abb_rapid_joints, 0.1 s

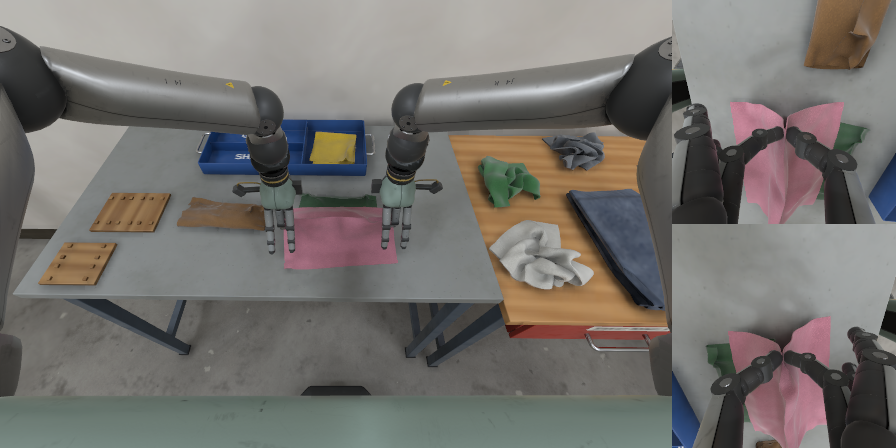R joints 101 22 -120 89 -65 11 -24, 562 -137 87, -2 -1 -100, -100 -2 2, 0, tips 0 -11 143, 23 78 145, 0 7 144, -23 78 145. L joints 102 20 -123 90 -62 13 -20, 557 128 86, -2 0 -100, 100 1 -2, 0, tips 0 11 143, 23 -89 140, 0 -7 144, -23 -84 143. Torso joints 813. Base. Head 0 54. Camera 130 0 669, 58 0 -82, 0 -100 0
T_ROB_R: MoveAbsJ [100.7,21.9,-120.0,88.9,-64.9,10.8,-24.4], vmax, fine, tool0;
T_ROB_R: g_MoveTo 0.0;
T_ROB_R: Set_thumb [0.0,-10.8,143.3];
T_ROB_R: Set_index [23.0,77.8,145.0];
T_ROB_R: Set_middle [0.0,6.8,144.1];
T_ROB_R: Set_ring [-23.0,77.5,145.4];
T_ROB_L: MoveAbsJ [102.5,20.4,-123.1,90.1,-61.5,12.6,-20.1], vmax, fine, tool0;
T_ROB_L: g_MoveTo 0.1;
T_ROB_L: Set_thumb [0.0,10.6,143.2];
T_ROB_L: Set_index [23.0,-89.2,139.9];
T_ROB_L: Set_middle [0.0,-7.1,144.0];
T_ROB_L: Set_ring [-23.0,-83.9,143.1];
Set_torso [812.7];
Set_base [0.0,0.0,0.0];
Set_head [0.0,54.4];

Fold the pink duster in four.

T_ROB_R: MoveAbsJ [102.5,21.7,-119.2,88.4,-66.5,12.6,-24.9], vmax, fine, tool0;
T_ROB_R: Set_thumb [0.0,-0.8,138.8];
T_ROB_R: Set_index [23.0,77.4,145.1];
T_ROB_R: Set_middle [0.0,-9.3,136.0];
T_ROB_R: Set_ring [-23.0,77.8,144.9];
T_ROB_L: MoveAbsJ [104.2,20.2,-122.3,89.3,-63.1,14.6,-20.8], vmax, fine, tool0;
T_ROB_L: g_MoveTo 0.0;
T_ROB_L: Set_thumb [0.0,0.2,138.8];
T_ROB_L: Set_index [23.0,-89.1,140.2];
T_ROB_L: Set_middle [0.0,8.6,136.1];
T_ROB_L: Set_ring [-23.0,-89.1,139.7];
Set_base [-0.1,-0.1,0.0];
Set_head [-0.2,54.4];
